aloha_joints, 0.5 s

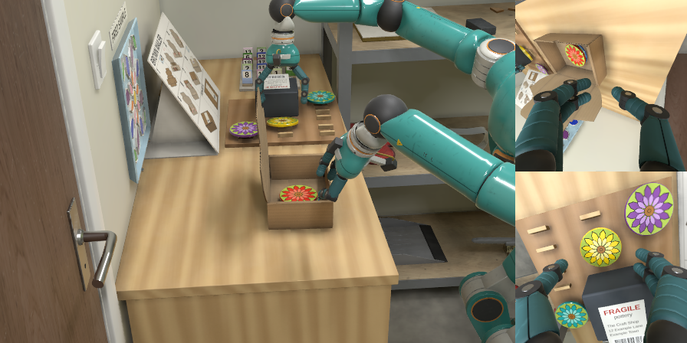R joints 120 81 -79 68 109 -92 27, 610 -390 91, 3 16 -99, 98 -20 0, 97, tips 0 -58 146, 12 57 147, -12 56 147. L joints 104 90 -50 111 108 -65 -48, 556 192 157, 36 -50 -79, 22 87 -45, 29, tips 0 24 145, 12 -22 147, -12 -22 146. Torso joints 315. Base. Camera 679 1305 801, 0 -88 -48, -100 2 -4
[1.820, 1.568, -0.877, 1.930, 1.883, -1.143, -0.846, 0.23, 0.000, 0.024, 0.145, 0.012, -0.022, 0.147, -0.012, -0.022, 0.146, 2.098, 1.418, -1.374, 1.182, 1.896, -1.610, 0.466, 0.77, 0.000, -0.058, 0.146, 0.012, 0.057, 0.147, -0.012, 0.056, 0.147, 0.315, 0.000, 0.000, 0.000]

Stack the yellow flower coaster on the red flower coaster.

[1.820, 1.569, -0.877, 1.931, 1.883, -1.143, -0.846, 0.23, 0.000, 0.024, 0.145, 0.012, -0.023, 0.147, -0.012, -0.022, 0.146, 1.999, 1.380, -1.380, 1.214, 1.876, -1.528, 0.496, 0.78, 0.000, -0.058, 0.146, 0.012, 0.057, 0.147, -0.012, 0.057, 0.147, 0.315, 0.000, 0.000, 0.000]
